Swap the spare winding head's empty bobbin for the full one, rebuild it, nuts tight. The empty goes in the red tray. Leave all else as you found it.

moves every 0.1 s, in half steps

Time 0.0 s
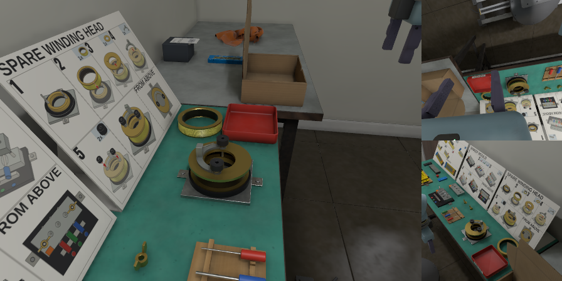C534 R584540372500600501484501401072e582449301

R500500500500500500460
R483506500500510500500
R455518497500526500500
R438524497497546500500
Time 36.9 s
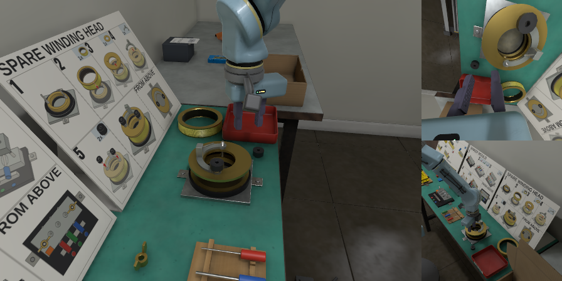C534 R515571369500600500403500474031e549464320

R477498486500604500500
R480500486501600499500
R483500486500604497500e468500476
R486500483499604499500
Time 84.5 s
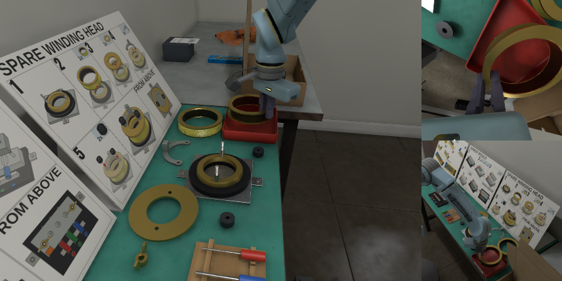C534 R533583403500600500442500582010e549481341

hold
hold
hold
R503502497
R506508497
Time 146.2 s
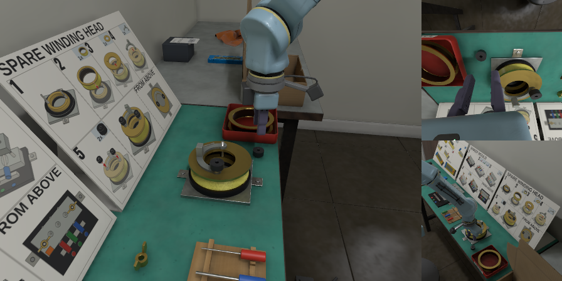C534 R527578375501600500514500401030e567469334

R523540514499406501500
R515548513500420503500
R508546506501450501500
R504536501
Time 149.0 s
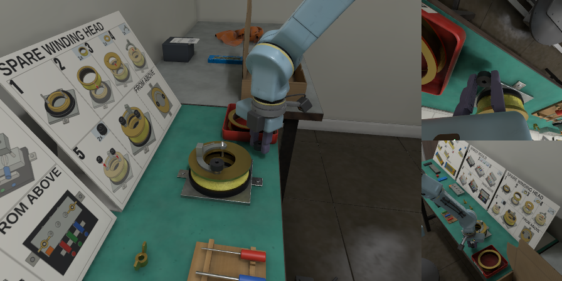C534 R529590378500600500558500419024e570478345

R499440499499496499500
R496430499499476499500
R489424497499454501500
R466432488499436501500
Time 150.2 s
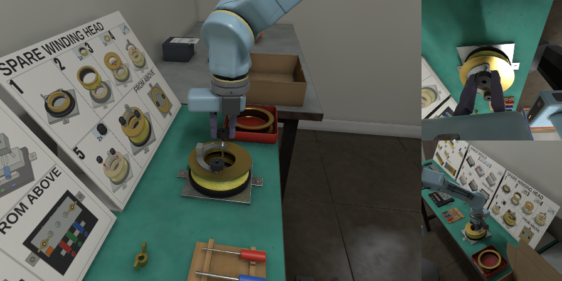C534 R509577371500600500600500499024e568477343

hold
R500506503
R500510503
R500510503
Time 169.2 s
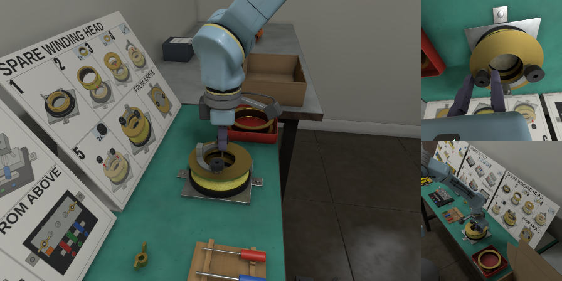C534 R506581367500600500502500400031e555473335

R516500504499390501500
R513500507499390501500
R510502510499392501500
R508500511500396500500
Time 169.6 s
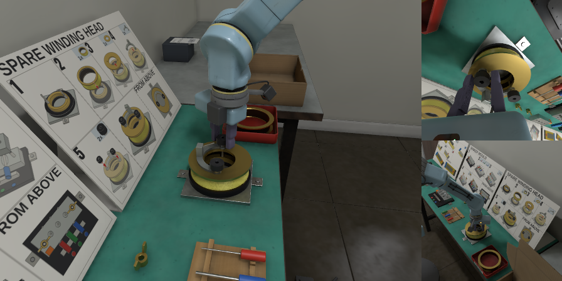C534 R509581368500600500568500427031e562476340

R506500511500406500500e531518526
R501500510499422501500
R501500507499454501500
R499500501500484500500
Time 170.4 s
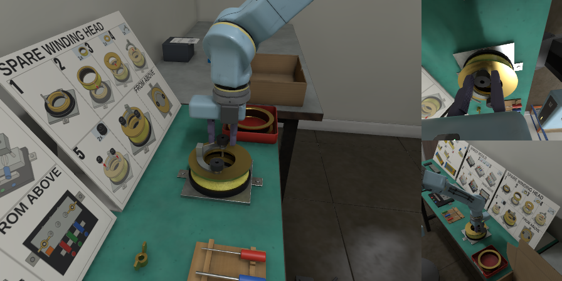C534 R510581371500600500599500486029e567479345

R497500500500504500500
R500500497500530500500
R500500494500560500500
R497500491500584500500
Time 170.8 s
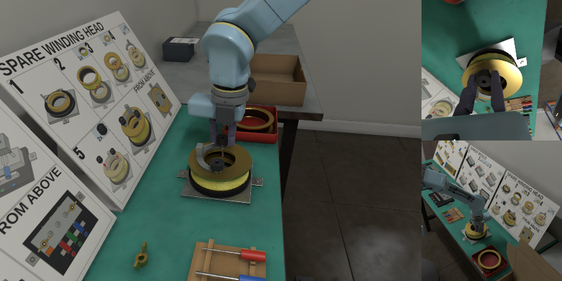C534 R509581370500600500593500465024e565478343

R496500490500598500500
R494500491501606499500
R493500493501614499500
R492500494501612499500e469490477
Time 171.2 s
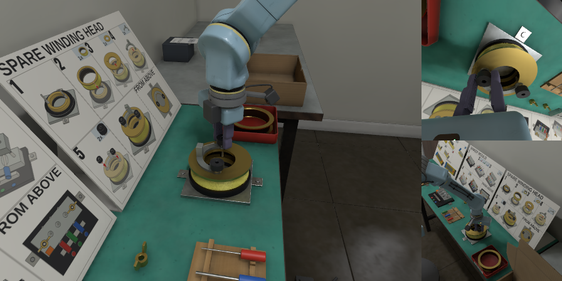C534 R507581368499600500541500409024e558474338

R492500497500614497500e468492479
R490500499500612497500
R490500501500612497500
R490500504500616497500
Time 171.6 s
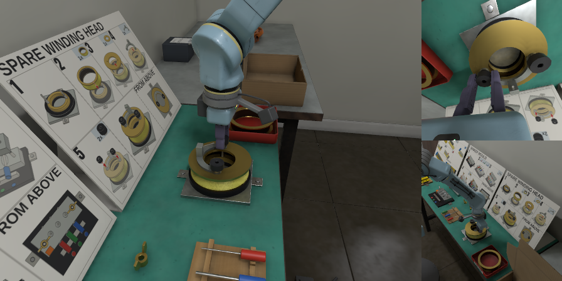C534 R505581369499600500459500409024e551473333

R491500506500612497500
R494500508499612499500
R496500510499614499500
R499500510500612497500
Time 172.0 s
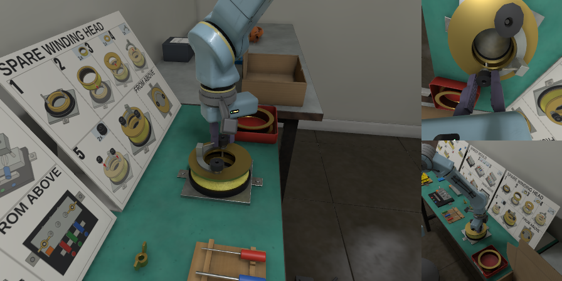C534 R503581371499600500404499472024e543472328

R500500511500610497500e470504484
R503500509499608499500
R504500510499612499500
R508500509500612497500
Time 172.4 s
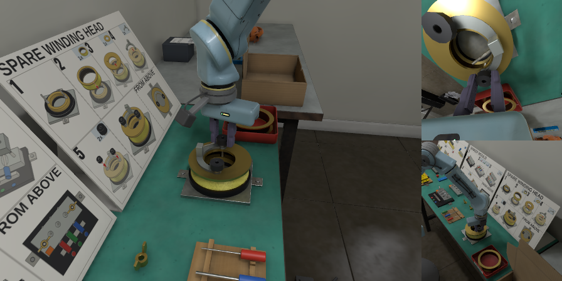C534 R504581373499600500415499553024e536473324

R510502507500610497500
R510502504499610499500
R511502503499612499500e472506480
R511502500499612499500e472508480
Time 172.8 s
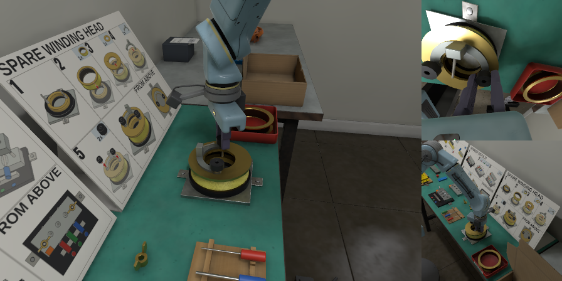C534 R506581374499600501485499599024e530474320

R513502499499610499500e469508477
R511502497499598499500e470508479
R509502497499578499500
R506500497499546499500
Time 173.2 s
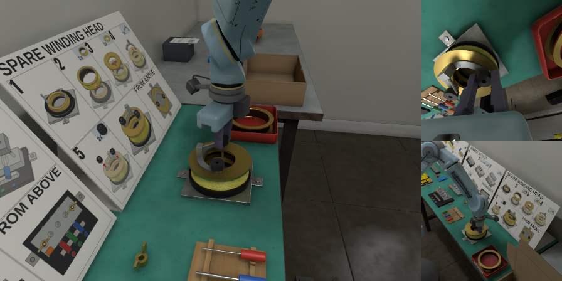C534 R508581374499600501555499583024e523476315

R501500499499518499500
hold
hold
R503500503497498500510
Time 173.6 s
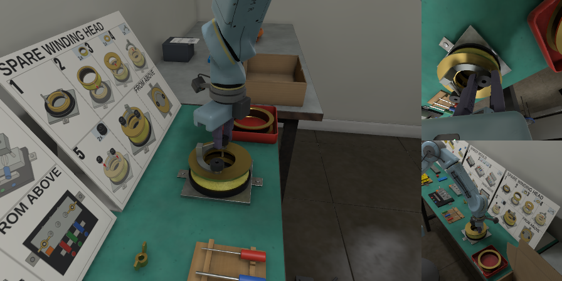C534 R508582374500600501562500578024e523476314

R504500504497494500507
R500500506499468499500
R493500504500438500500
R489500506500414500500
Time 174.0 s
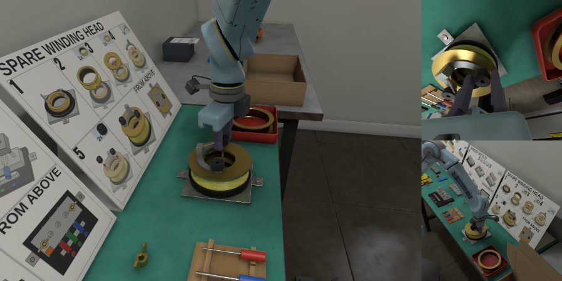C534 R508582375500600500541500591031e525476316

R487500504500396500500
R486500500499392501500
R486500497499388501500e535494527
R486500494500390500500e534494526
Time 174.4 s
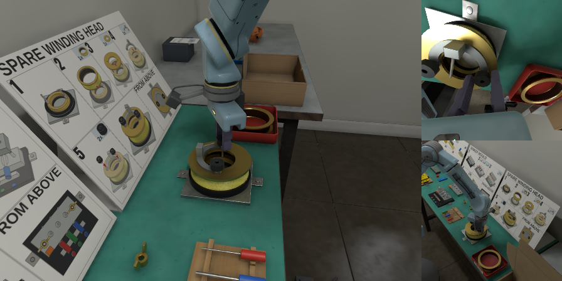C534 R505582375500600500461500592031e531474322

R489500491500390500500e530494521
R492500489499390501500e528496517
R493500487499390501500e528496517
R494500486500390500500e530496516
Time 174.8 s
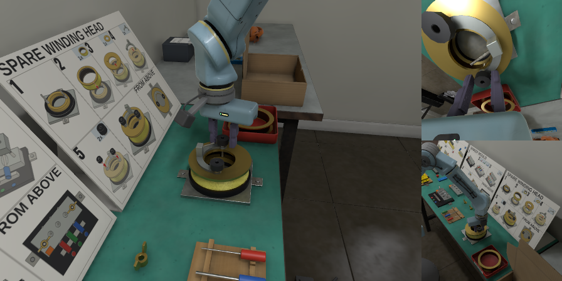C534 R503582372500600500406500533031e538473326

R499500484500388500500
R503500486499390501500
R506500486499388501500
R509500489500388500500
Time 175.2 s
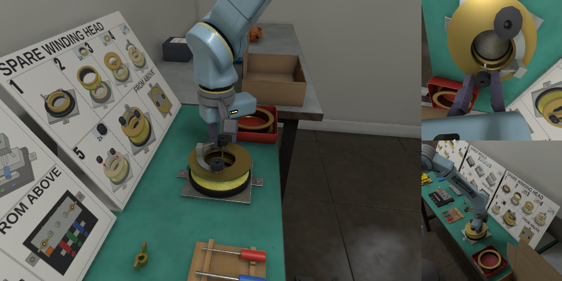C534 R503582369500600500414500449031e545473330

R509500489500390500500
R513500490499390501500
R514500494499390501500
R516500499499388501500e544506527
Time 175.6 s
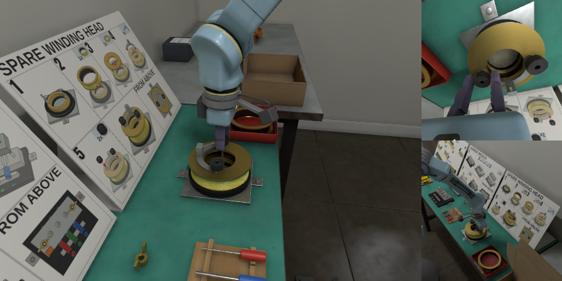C534 R506582367500600500481500402031e552473334

R516500502500390500500e544508527
R516500504500392500500
R511500506499394501500
R511500509499396501500
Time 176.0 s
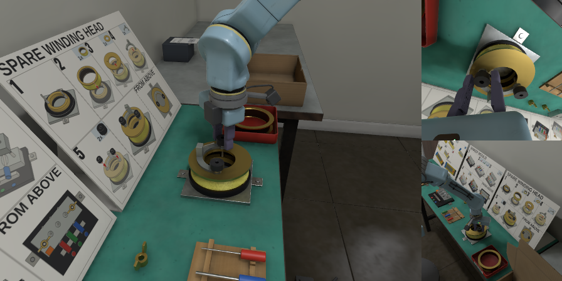C534 R508582368500600500559500419031e561475339

R508500511499394501500
R504500510500404500500
R503500511500422500500
R501500507500452500500
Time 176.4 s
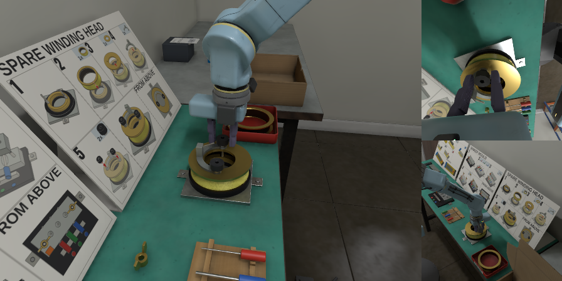C534 R510581370501600500598500478031e566478344

R499502504499482501500
hold
hold
R499498499500500500469
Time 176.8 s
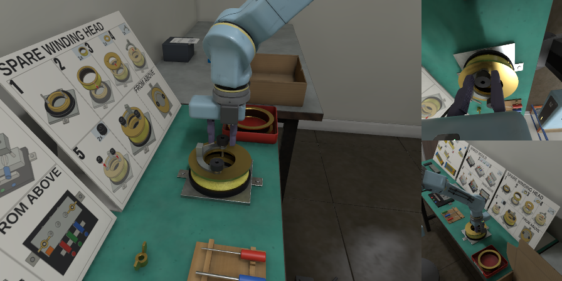C534 R510582371500600500599500486031e567479345

R499498499500506500500
R497500497500532500500
R500500494501562499500e487490490
R497500491501586499500
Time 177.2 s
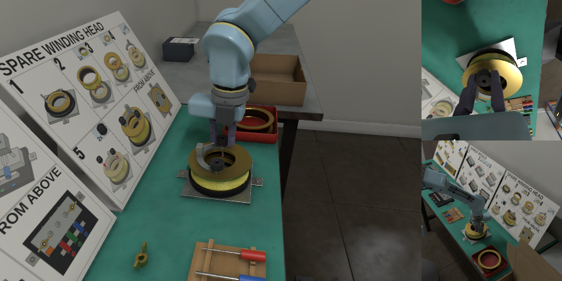C534 R509581370500600500593500463024e565478343

R496500490500600500500
R494500491501608499500
R493500493501614499500
R492500494500612497500
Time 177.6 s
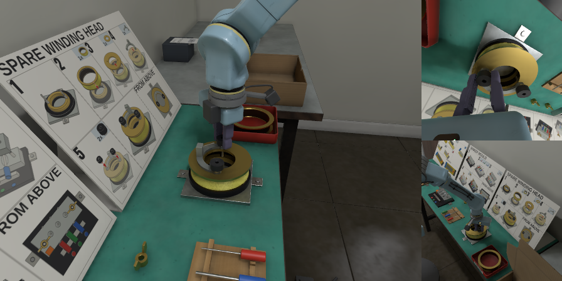C534 R507581368499600500539500408024e558474338

R492502497500612497500
R490502499500614497500e465494479
R490502501500614497500
R491502503499614499500
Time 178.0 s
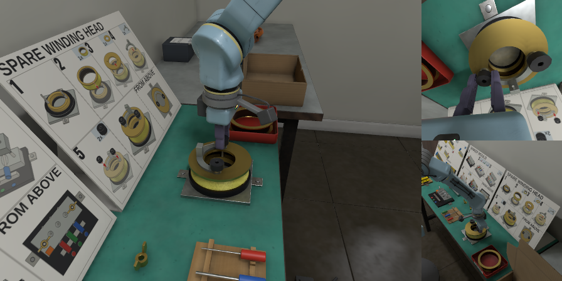C534 R505582369499600500456500410024e551473333

R491502506499610499500
R494502508499612499500
R497502508499612499500
R499502510499612499500
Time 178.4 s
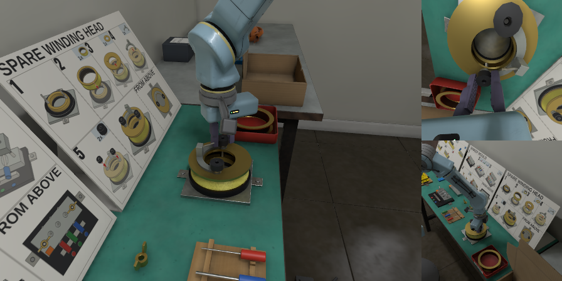C534 R503582371499600501404500473024e543472328

R501502510499614499500e470504484
R503502509499610499500e475506486
R506502509499610499500
R507502507499610499500
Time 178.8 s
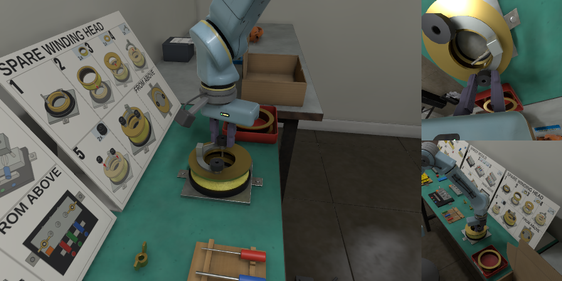C534 R503582373499600501411499546024e537473324

R510502507499610499500
R510502504499594499500
R508502503499578499500
R508502500499574499500
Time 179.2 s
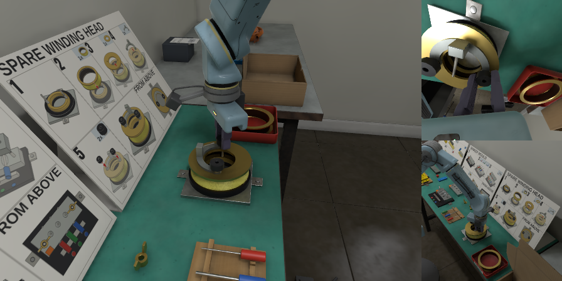C534 R505582374500600500473499596024e531474320

R508502500499578499500
R510502499499582499500e480504486
R509502497500582500500e480504486
R507502496500580500500e478506483
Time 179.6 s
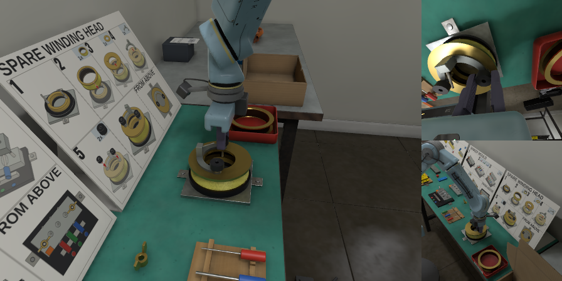C534 R507582374500600500532500595025e526475317

R506502494500570500500e478506483
R504502496500544500500e486504489
R501502499
R500502500499506499500
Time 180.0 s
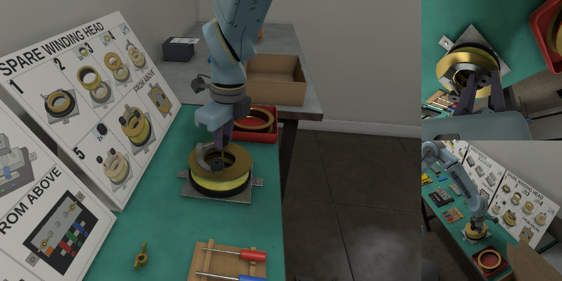C534 R508582374499600500560500580024e523476315

hold
hold
R500502500500502500510
R500502500500502500507
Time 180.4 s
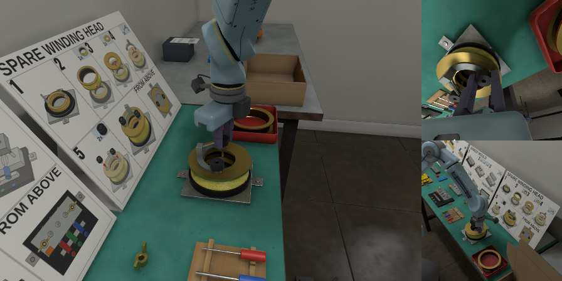C534 R508582374500600500561500579024e523476315

hold
hold
hold
R500494503
R501486504
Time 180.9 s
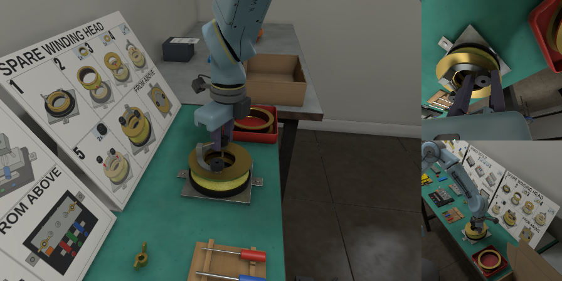C534 R508581374500600500562500579031e523476315

R503472503
R501462501
R500448500
R500434500500500500519
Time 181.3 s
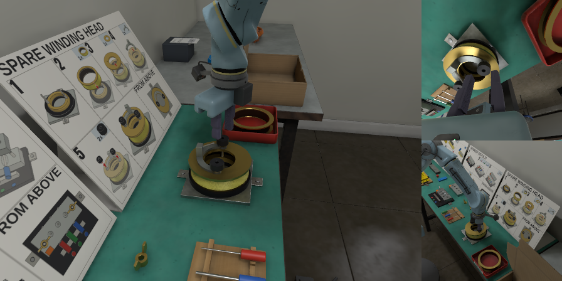C534 R509573374500600500561500579031e525472312

R500426500
R500424500500500500533
R500434500
R500446500500500500515
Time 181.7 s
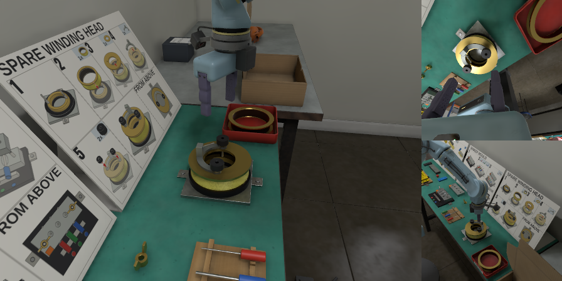C534 R509557374499600500561500579066e530466306

R499462501
R500476500
R501488501
hold
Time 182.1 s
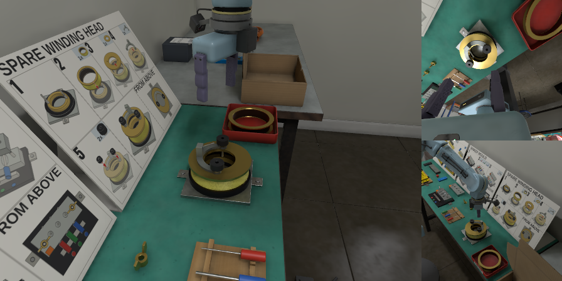C534 R509551374499600500561500579072e532464304

hold
hold
hold
hold
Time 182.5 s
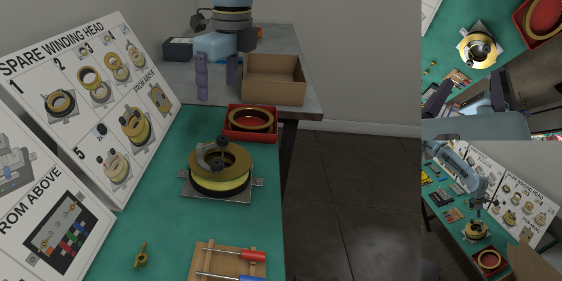C534 R509551374500600500561500579072e532464304

hold
hold
hold
hold
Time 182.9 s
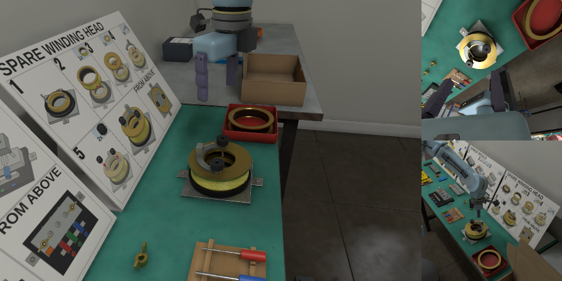C534 R509551374500600500561500579072e532464304

done
